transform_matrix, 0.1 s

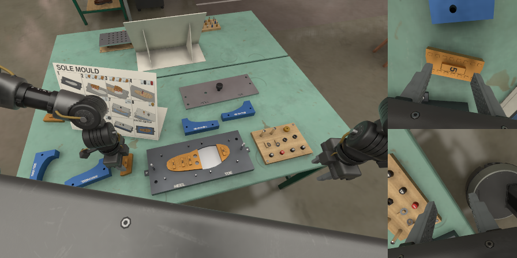R 369 -374 947, 0 0 -100, -100 -10 0, 48. L 328 327 851, 0 0 -100, 97 25 0, 58. Base. Head 9 59. Camera 118 10 1515, 52 8 -85, 15 -99 0
right matrix: 0.099 -0.995 -0.002 0.369 -0.995 -0.099 -0.003 -0.374 0.003 0.002 -1.000 0.947; gripper: 0.048
left matrix: -0.249 0.968 -0.001 0.328 0.968 0.249 0.004 0.327 0.004 0.000 -1.000 0.851; gripper: 0.058
base: 0.000 0.000 0.000
head: 0.155 1.021

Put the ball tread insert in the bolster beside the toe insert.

right matrix: 0.099 -0.995 -0.002 0.369 -0.995 -0.099 -0.003 -0.373 0.003 0.003 -1.000 0.947
left matrix: -0.249 0.969 0.001 0.329 0.969 0.249 0.003 0.330 0.002 0.002 -1.000 0.833
